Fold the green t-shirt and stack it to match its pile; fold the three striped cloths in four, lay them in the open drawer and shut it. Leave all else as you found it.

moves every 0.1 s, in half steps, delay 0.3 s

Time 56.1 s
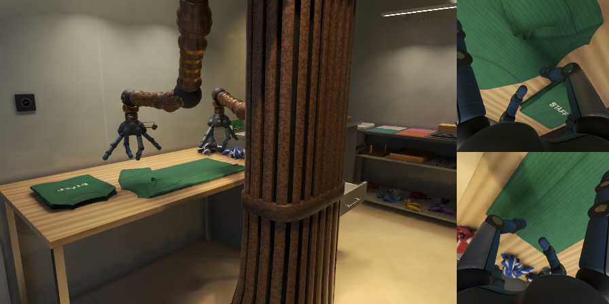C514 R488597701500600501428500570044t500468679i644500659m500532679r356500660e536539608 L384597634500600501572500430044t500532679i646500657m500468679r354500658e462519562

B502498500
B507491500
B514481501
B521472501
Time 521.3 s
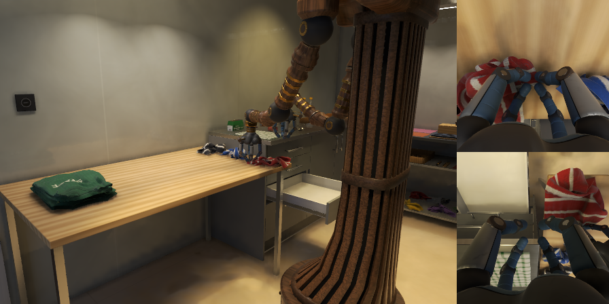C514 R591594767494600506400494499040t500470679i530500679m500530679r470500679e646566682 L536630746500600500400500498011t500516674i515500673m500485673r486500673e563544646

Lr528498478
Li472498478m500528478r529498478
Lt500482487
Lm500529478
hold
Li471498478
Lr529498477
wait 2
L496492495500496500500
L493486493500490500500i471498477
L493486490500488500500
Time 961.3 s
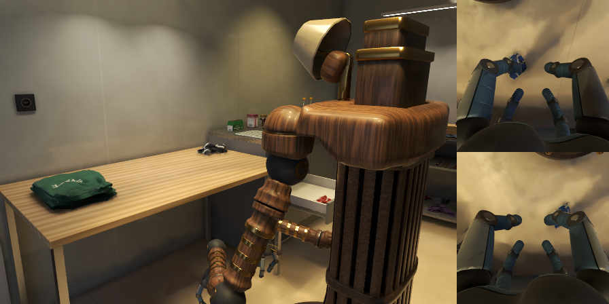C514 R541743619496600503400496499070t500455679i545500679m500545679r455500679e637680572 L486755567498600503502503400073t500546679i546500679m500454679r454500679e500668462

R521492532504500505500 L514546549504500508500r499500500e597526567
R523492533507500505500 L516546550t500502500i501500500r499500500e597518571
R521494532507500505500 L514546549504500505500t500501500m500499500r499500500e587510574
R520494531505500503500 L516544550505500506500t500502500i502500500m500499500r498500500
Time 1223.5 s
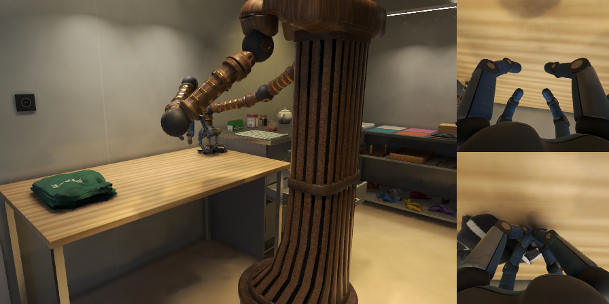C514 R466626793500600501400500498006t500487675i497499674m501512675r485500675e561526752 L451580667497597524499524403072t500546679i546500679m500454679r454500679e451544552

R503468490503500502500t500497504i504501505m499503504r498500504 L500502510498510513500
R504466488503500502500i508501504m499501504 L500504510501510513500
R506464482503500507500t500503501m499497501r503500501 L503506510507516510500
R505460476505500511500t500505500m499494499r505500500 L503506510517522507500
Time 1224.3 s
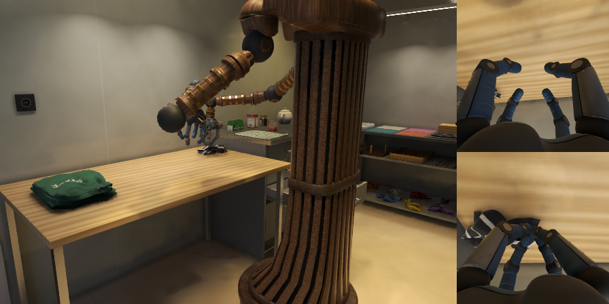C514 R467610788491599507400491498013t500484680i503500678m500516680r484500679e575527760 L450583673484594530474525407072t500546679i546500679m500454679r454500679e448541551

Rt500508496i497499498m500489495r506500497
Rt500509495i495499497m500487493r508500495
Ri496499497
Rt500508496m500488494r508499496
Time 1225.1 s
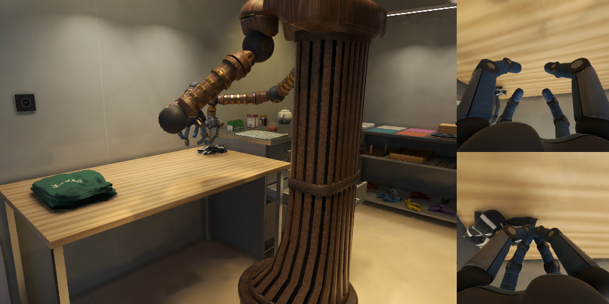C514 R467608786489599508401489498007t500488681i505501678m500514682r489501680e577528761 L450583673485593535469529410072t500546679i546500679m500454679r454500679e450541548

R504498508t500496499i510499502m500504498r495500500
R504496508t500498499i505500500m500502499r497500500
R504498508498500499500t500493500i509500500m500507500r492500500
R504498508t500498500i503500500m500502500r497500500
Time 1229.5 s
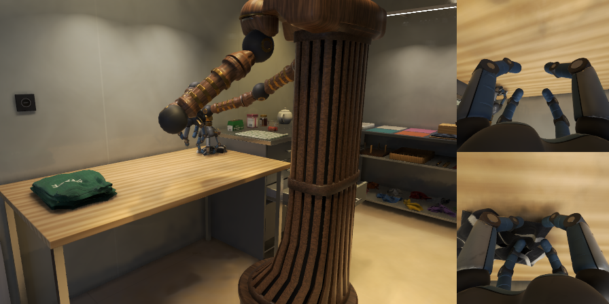C514 R466628798500600500400500498059t500460679i539500679m500539679r461500678e551523748 L450583673485593535469529409072t500546679i546500679m500454679r454500679e450541548

hold
R507502497
hold
R507502497r496500502
hold
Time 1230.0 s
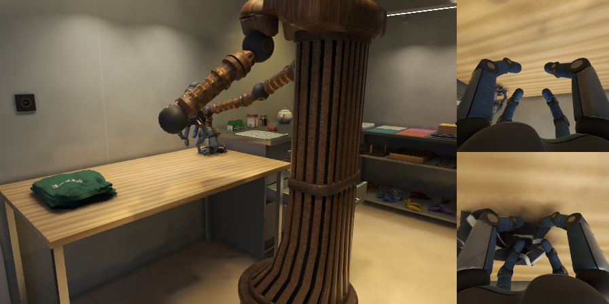C514 R465629798500600500400500498060t500460679i540500679m500540679r460500679e551523747 L450583673485593535469529410072t500546679i546500679m500454679r454500679e450541548

hold
hold
R507502497
R507504497
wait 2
Rr495501502
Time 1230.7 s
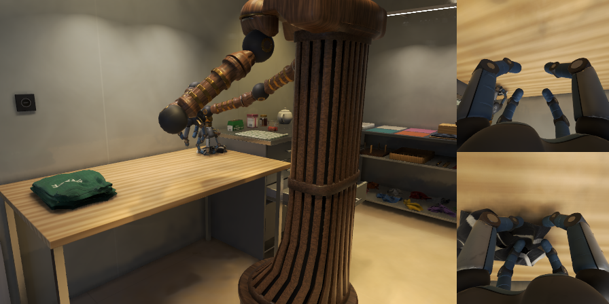C514 R465629798500600501400500498060t500460679i540500679m500540679r460500678e551523747 L450583673485593535469529410072t500546679i546500679m500454679r454500679e450541548

Rt500502500i498500500m500499500r498501502
Rt500505500i493500500m500493500r506500501
Rt500505500m500490500r509500501
Rt500505500m500495500r505500500
Rt500505500i495500500m500495500r505500500
Rt500501499i498500499m500498499r502500499
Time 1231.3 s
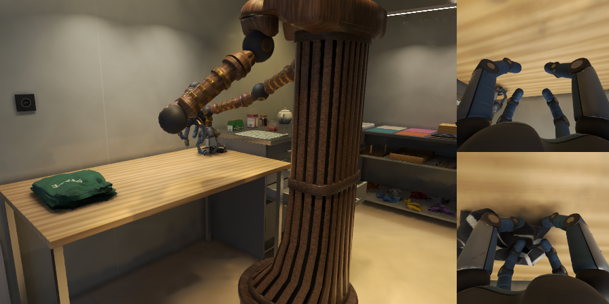C514 R465629798500600501400500498057t500462679i538500679m500539679r462500679e551523747 L450583673485593535469529410072t500546679i546500679m500454679r454500679e450541548

Rt500508496i487500494m500486494r513500495
Rt500516492i476500488m500475488r524500489
Rt500521490i470500484m500470483r530500484
Rt500514493i480500489m500480489r520500489
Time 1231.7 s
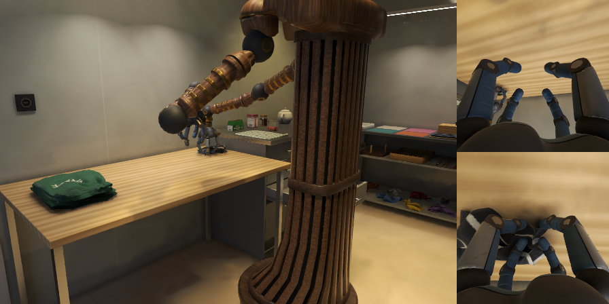C514 R465629798500600501400500498044t500468678i531500678m500531679r469500678e551523747 L450583673485593535469529410072t500546679i546500679m500454679r454500679e450541548

Rt500505498i491501496m500491495r510501495
Rt500508496i486501492m500484491r516501491
Rt500516491i476501483m500475482r526501482
Rt500517490i475501482m499473481r527501481
Ri474501482m499473480r527501480
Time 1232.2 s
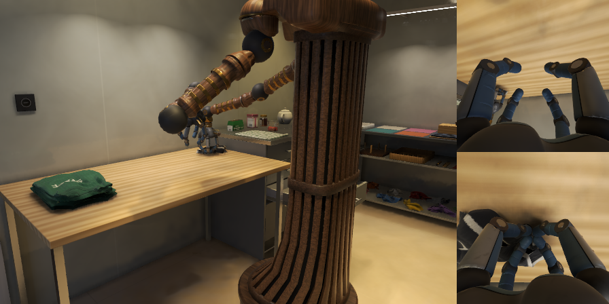C514 R466630798500600500400500498010t500483671i513499670m500513671r486499671e551524747 L450583673485593535469529409072t500546679i546500679m500454679r454500679e450541548

Rt500516490r528501480
Ri473501481m499472479r528501479
Rt500517489i473501480
Rr529501478
hold
Rm499471478
hold
Rt500518488i472501479
hold
Rr530501477
R507498497
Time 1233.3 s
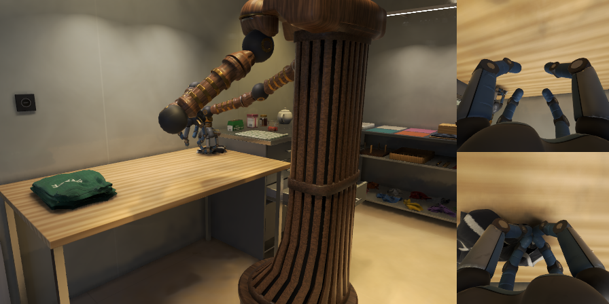C514 R466630798500600500400500498006t500485672i512499671m501512672r487499672e551523747 L450583673485593535469529409072t500546679i546500679m500454679r454500679e450541548

hold
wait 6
R507486493502500501500
R507472490503500502500 L503498500499498502500
R507468490503500502500m499471477e531498522 L503498500498496503500
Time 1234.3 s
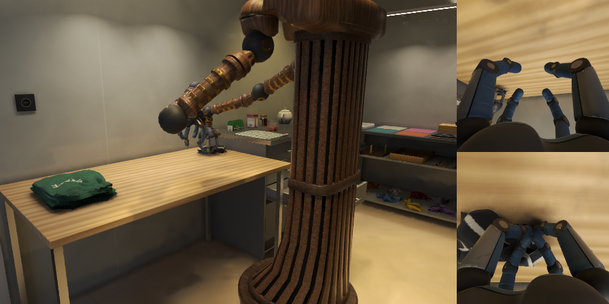C514 R466630798500600500400500498006t500485672i512499672m501512672r487499672e551524747 L450583673485593535469529409072t500546679i546500679m500454679r454500679e450541548

R507468490502500504500e527494521 L504498501499496502500
R507468490502500504500 L503498500499496502500
R505470489502500504500 L501498498499496502500
R503470490502500504500 L501498498499496502500
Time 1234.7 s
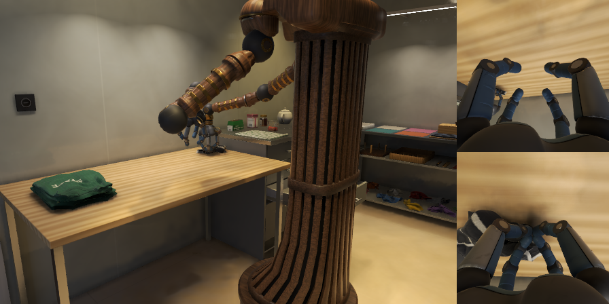C514 R466624796498600503400498498006t500486672i512499672m501511672r487499672e559525752 L450583673483593534470528409072t500546679i546500679m500454679r454500679e449541549

R504468491502500504500 L502498497500498503500
R503452478504500508500 L502500494507506505500
R504434463507500515500 L499504487513514506500
R505426455507500517500e561508524 L499506484517518507500
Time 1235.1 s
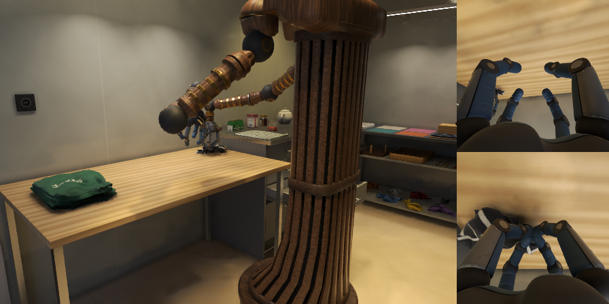C514 R467619795495600505400495498006t500486672i512499672m501511672r487499672e566525756 L450583673482593533472527408072t500546679i546500679m500454679r454500679e449541550

R505428455507500517500e551504519 L500506483518518506500
R503430458508500516500e542504513 L499506484518518506500
R500430458508498516500e536504508 L496506488517518507500
R501430457506498516500e533504506 L496508488517518507500
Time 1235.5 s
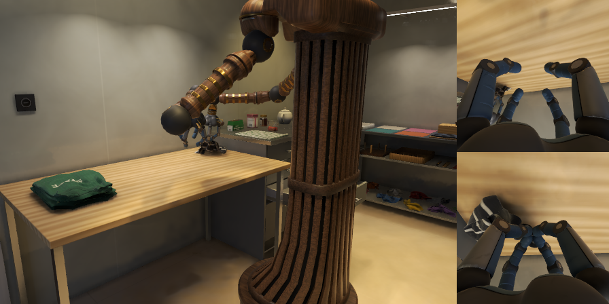C514 R467604787484598511401484498006t500486672i512499672m501511672r488499672e580527762 L449584671481588544462534414072t500546679i546500679m500454679r454500679e454541540

R503430458506500516500t500518488e530502506 L498506486518518506500
R503430458507500517500 L499506484517518504500
R501430457510500517500 L499506484517516504500
R500432456510498517500i471501478m499471477 L500508490517514504500
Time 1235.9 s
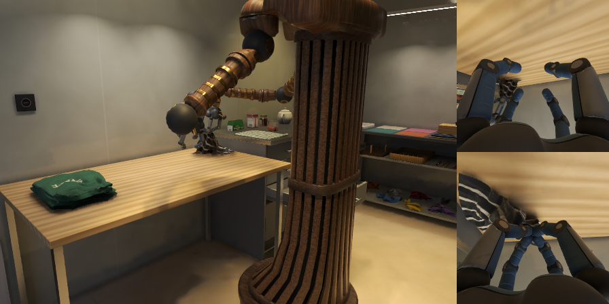C514 R466588777472594516404472496006t500486672i512499672m501511672r488498672e590529764 L449586669484580557448543426072t500546679i546500679m500454679r454500679e461538526

R499434453510494517500 L500510493516512502500
R498434454512494518500e515498503 L502510494516512499500
R498434452511494520500r530502477e512498504 L502508494514510500500
R498434452511494520500e509502501 L502510494516510502500
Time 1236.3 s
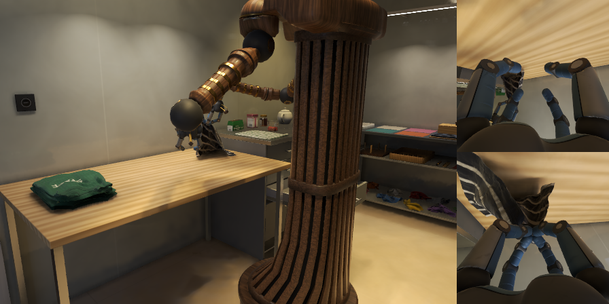C514 R466572768459588523409460492005t500486673i512499672m501511672r488498672e596530765 L448587667489572569439549438072t500546679i546500679m500454679r454500679e466534515

R498434452513494519500e503502500 L502510494517512500500
R498434452513494519500t500519487e501500498 L500508493516512499500
R498434452511494520500e498500499 L502510494514510500500
R499436453511494520500e496500499 L502510494516510502500
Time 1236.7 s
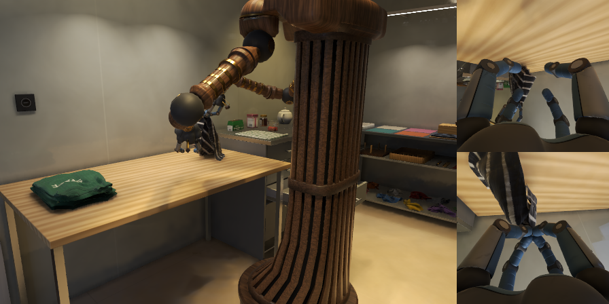C514 R464557757446579528416448484005t500486673i512498672m502511672r488498672e599530765 L448590666495563578434556450072t500546679i546500679m500454679r454500679e468529510

R499436453513494519500e493500500 L502510494516512502500
R498434454513494519500e490500497 L502510494514512500500
R496434453512494521500m498471477e487498498 L501510496514510500500
R498436452512494521500e484496498 L501508496516510502500
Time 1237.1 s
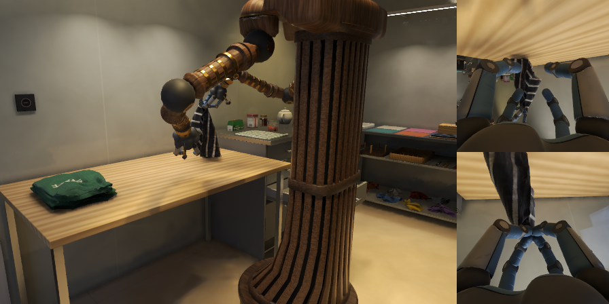C514 R463542746433567533425438476005t500486673i512498672m502511672r488498672e599530765 L448592665501553585430561463072t500546679i546500679m500454679r454500679e461517508

R500440456512496518500e481496499 L501506496514510500500
R501462474506498512500 L502502497510506500500
Rm498470477
hold
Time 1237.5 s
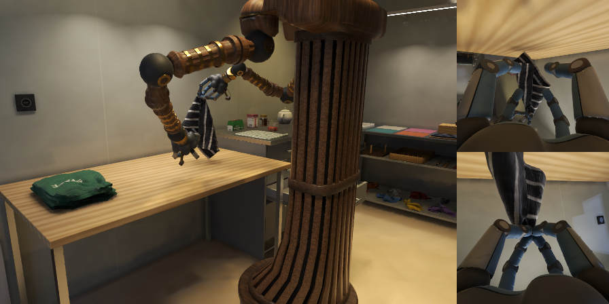C514 R461527736423553535436431466005t500486673i512498672m502511672r488498672e596529765 L448594663508543590427564476072t500546679i546500679m500454679r454500679e442497519

R506498499r530502477
Ri470502477
hold
R500500503
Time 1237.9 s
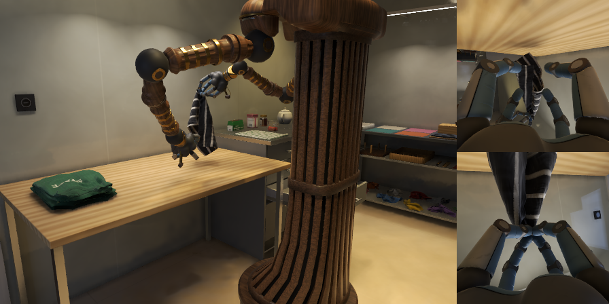C514 R461524734421550536439429465005t500486673i512498672m502511672r488498672e594529765 L448594663510540591427565479072t500546679i546500679m500454679r454500679e438493524

R500500503t500520486
Rr531502476
hold
Ri470502476
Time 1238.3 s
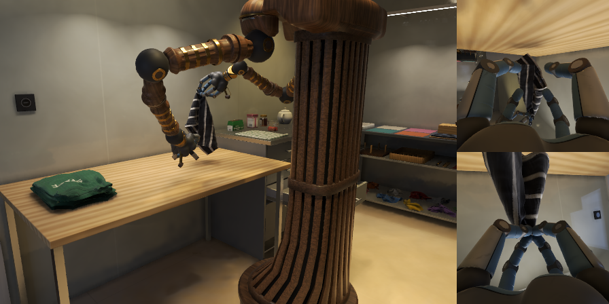C514 R461524734421550536439429465005t500486673i512498673m502511672r488498672e594529765 L448594663510540591427565479072t500546679i546500679m500454679r454500679e438493524

hold
hold
hold
hold
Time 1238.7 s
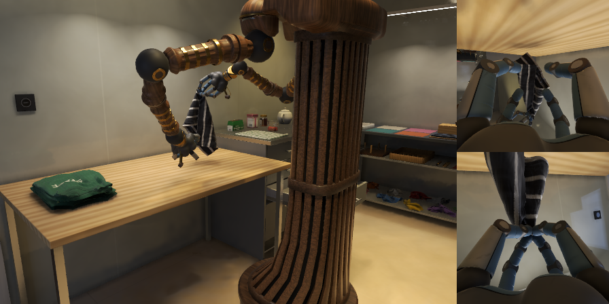C514 R461524734421550536439429465005t500486673i512498673m502511672r488498673e594529765 L448594663510540591427565479072t500546679i546500679m500454679r454500679e438493524

hold
hold
hold
hold
